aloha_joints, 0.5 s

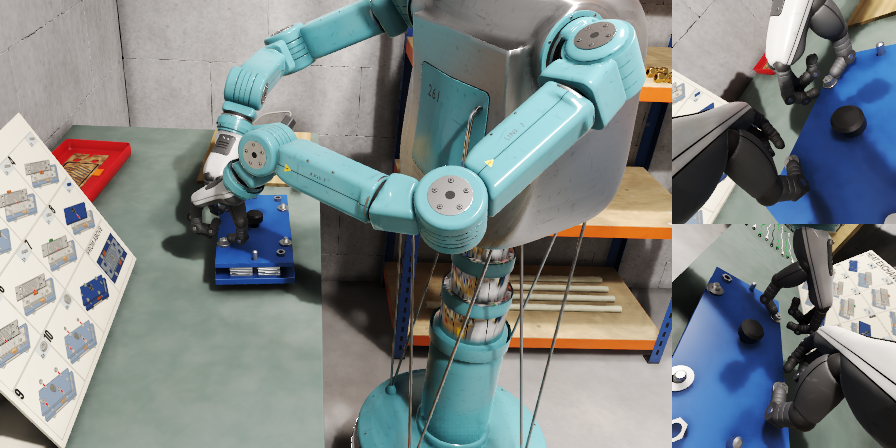R joints 58 45 -67 108 51 -57 19, 493 -136 60, 0 0 -100, 76 65 0, 13, tips 16 27 107, 18 66 108, 7 43 74. L joints 62 12 -65 80 48 -61 9, 538 -33 59, -1 0 -100, -65 76 0, 14, tips 22 -26 107, 17 -66 108, 6 -44 74. Torso joints 317. Base. Camera 799 901 635, -40 -78 -49, -90 43 5
[1.074, 0.215, -1.130, 1.397, 0.839, -1.068, 0.155, 0.14, 0.022, -0.026, 0.107, 0.017, -0.066, 0.108, 0.006, -0.044, 0.074, 1.005, 0.779, -1.166, 1.877, 0.893, -0.990, 0.334, 0.13, 0.016, 0.027, 0.107, 0.018, 0.066, 0.108, 0.007, 0.043, 0.074, 0.317, 0.000, 0.000, 0.000]

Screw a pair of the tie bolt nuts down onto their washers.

[1.057, 0.243, -1.130, 1.456, 0.818, -1.080, 0.181, 0.12, 0.017, -0.029, 0.106, 0.018, -0.065, 0.108, 0.006, -0.044, 0.074, 0.996, 0.811, -1.159, 1.892, 0.904, -0.978, 0.323, 0.12, 0.018, 0.029, 0.106, 0.018, 0.066, 0.108, 0.007, 0.043, 0.074, 0.316, 0.000, 0.000, 0.001]
